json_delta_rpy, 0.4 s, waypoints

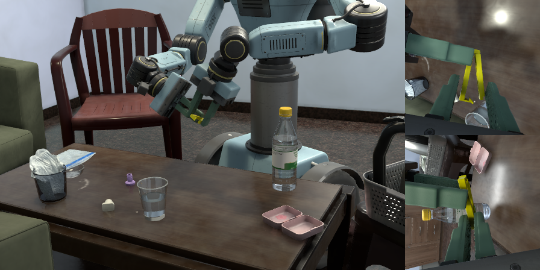R 464 158 602, -23 85 -48, 52 -31 -80, 7. L 486 194 614, 19 -45 -88, -22 85 -48, 36. Camera 1239 1137 949, -60 -74 -30, -77 64 -3

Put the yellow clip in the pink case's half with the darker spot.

{"right": {"position": {"x": 0.1, "y": -0.1, "z": 0.2}, "grip": 0.00}, "left": {"position": {"x": -0.7, "y": -3.8, "z": 1.4}, "rotation": {"roll": 1.5, "pitch": 0.6, "yaw": 0.6}, "grip": 0.20}}
